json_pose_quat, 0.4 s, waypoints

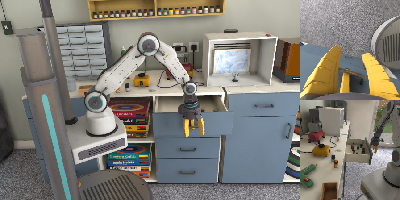R 458 -203 354, 10 -5 -99, -99 2 -10, 61. Camera -202 -1026 987, 42 82 -40, 88 -48 -5
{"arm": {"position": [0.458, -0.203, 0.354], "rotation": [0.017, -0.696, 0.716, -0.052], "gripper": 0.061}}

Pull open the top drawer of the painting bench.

{"arm": {"position": [0.422, -0.256, 0.356], "rotation": [0.003, -0.696, 0.718, -0.007], "gripper": 0.059}}
